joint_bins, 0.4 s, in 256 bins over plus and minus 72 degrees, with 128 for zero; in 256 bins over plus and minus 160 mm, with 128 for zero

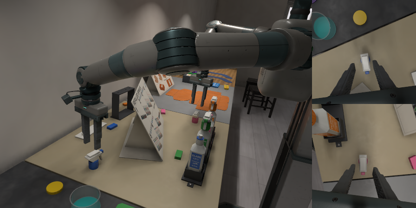R joints 98 39 -128 134 -110 63 -158, 413 -195 129, 0 0 -100, 97 -24 0, 51. L joints 89 47 -113 68 -81 68 -85, 692 461 118, -1 0 -100, 97 -25 -1, 51. Torso joints 848. Base. Camera 249 1035 563, 31 -88 -36, -93 -36 9

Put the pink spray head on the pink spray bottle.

125 127 127 126 125 127 126 101 128 128 128 128 128 128 128 101 128 128 128 128
